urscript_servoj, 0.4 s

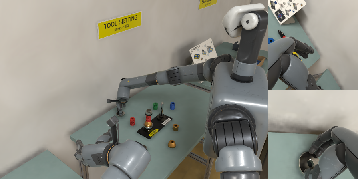R joints 48 42 -53 31 -145 53 -101, 655 -465 876, -1 0 -100, 44 -90 0, 38, tips 15 21 123, 26 73 124, 6 77 124, -13 41 58. L joints -17 49 36 129 -92 67 -103, 444 258 1308, 32 -90 -30, -80 -43 43, 96, tips 17 13 122, 29 -106 123, 6 -107 125, -18 -107 121. Torso joints 832. Base. Camera 166 764 1807, 26 -83 -50, -95 -31 1
servoj([0.8359, 0.7267, -0.9240, 0.5494, -2.5386, 0.9266, -1.7626]) # right
rq_move(155) # right
set_thumb([0.015, 0.021, 0.123]) # right
set_index([0.026, 0.073, 0.124]) # right
set_middle([0.006, 0.077, 0.124]) # right
set_ring([-0.013, 0.041, 0.058]) # right
servoj([-0.3039, 0.8487, 0.6348, 2.2428, -1.5998, 1.1760, -1.7914]) # left
rq_move(0) # left
set_thumb([0.017, 0.013, 0.122]) # left
set_index([0.029, -0.106, 0.123]) # left
set_middle([0.006, -0.107, 0.125]) # left
set_ring([-0.018, -0.107, 0.121]) # left
set_torso([0.832])
set_base([0.000, 0.000, 0.0000])

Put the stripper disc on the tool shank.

servoj([0.8612, 0.9030, -0.9991, 0.8423, -2.4552, 1.1941, -1.5497]) # right
rq_move(194) # right
set_thumb([0.019, 0.046, 0.116]) # right
set_index([0.025, 0.062, 0.121]) # right
set_middle([0.006, 0.064, 0.120]) # right
set_ring([-0.013, 0.043, 0.056]) # right
servoj([-0.3048, 0.8486, 0.6371, 2.2449, -1.5991, 1.1768, -1.7903]) # left
set_base([0.000, 0.000, -0.0003])
